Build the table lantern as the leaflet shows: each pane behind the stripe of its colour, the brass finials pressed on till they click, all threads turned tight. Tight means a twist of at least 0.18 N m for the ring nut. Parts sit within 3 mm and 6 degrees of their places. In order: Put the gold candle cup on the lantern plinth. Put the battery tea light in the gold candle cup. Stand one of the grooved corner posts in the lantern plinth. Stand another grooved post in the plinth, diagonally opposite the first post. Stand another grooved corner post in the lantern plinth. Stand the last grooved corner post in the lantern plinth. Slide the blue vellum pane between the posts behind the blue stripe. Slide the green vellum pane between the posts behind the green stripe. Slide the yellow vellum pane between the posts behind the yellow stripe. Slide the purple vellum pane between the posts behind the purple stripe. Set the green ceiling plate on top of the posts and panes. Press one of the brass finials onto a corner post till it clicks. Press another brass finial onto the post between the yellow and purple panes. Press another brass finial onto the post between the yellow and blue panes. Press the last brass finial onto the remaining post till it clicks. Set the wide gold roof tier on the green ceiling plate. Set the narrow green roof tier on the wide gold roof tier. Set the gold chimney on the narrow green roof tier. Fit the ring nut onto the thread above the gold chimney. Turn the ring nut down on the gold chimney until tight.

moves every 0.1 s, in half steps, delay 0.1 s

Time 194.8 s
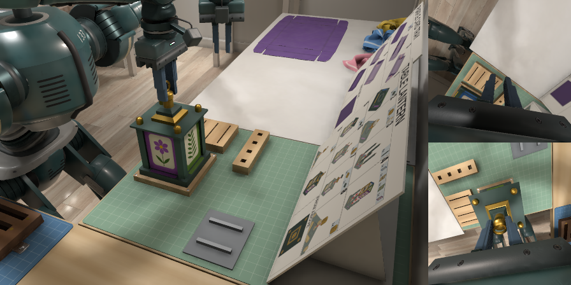C535 R471591424500600500444500417025e415525376 L501592488500600500600500501018e479561556

R500502500500614498500
R500502500500614498500e483480527
R500502500500608498500e494494509
R502502500500588500500
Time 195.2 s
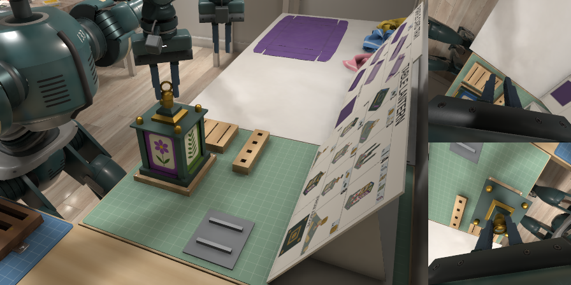C535 R471591424500600500401500488025e411519383 L501592488500600500600500501018e479561556

R502502500500564500500
R500502500499534498500
R500502500499510498500
hold
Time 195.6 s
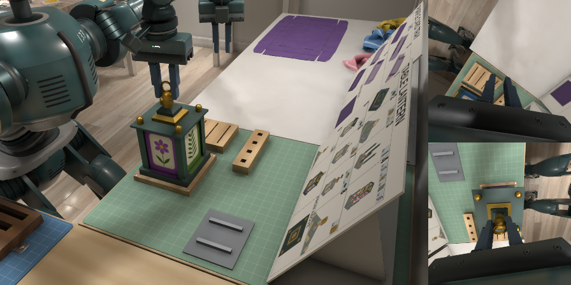C535 R471591424500600500404500528025e410518386 L501592488500600500600500501018e479561556

hold
R500502500500474500510
R500502500500444498500
R502502500500416498500
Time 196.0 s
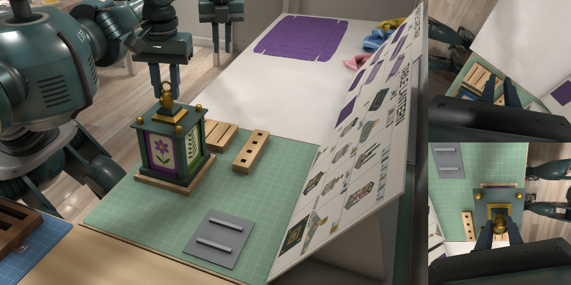C535 R471591424499600500401499515031e410519385 L501592488500600500600500501018e479561556

R500498500499398498500
R500498500500390498500
R500500500500386500500
R502500499500386500500
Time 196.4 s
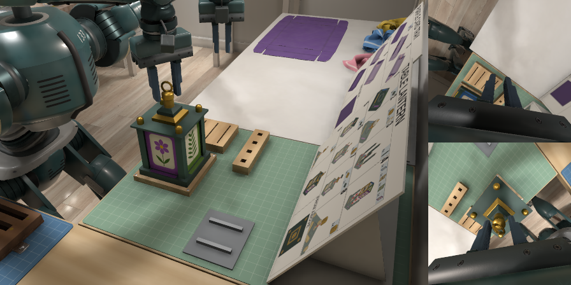C535 R471591425500600500413500451035e414524377 L501592488500600500600500501018e479561556

R502500500500384500500
R500500500500388500500
R500500500500386500500e517530480
R500500500500386498500
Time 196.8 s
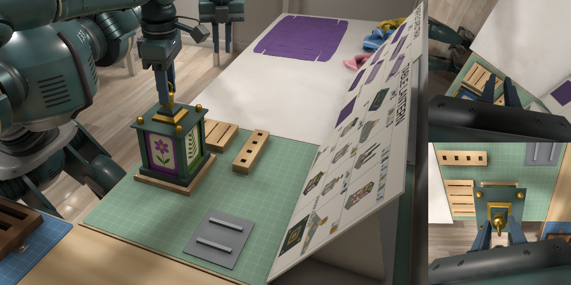C535 R472591424500600500481500402035e420532370 L501592488500600500600500501018e479561556

R500500500500384498500
R500502500500386500500e518530486
R500502500500386500500
R500500500500388500500
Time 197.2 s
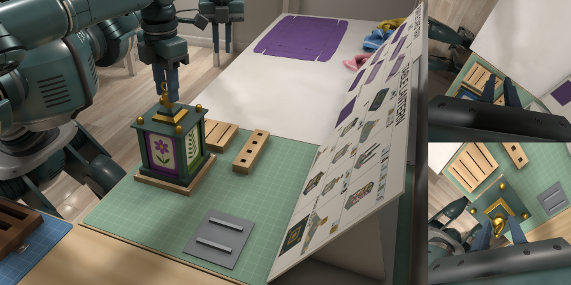C535 R472591424500600500570500429035e423539367 L501592488500600500600500501018e479561556

R500500500500386500500
R500500500500388500500e514526493
R500500500500386500500
R500500500500386500500
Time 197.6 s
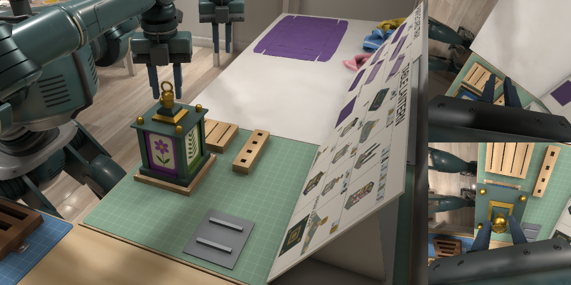C535 R472591424500600500600500507035e427546364 L501592488500600500600500501018e479561556

R500502500500386500500
R500500500500388500500e511522499
R500500500500388500500
R500500502500386500500e504506501
